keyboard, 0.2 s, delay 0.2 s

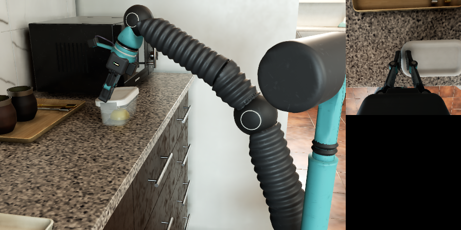R -192 277 1019, -44 89 9, 18 0 98, 11. Camera 1274, 0 31 95, 100 1 0

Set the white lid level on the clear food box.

> d1 f2 w1 x11
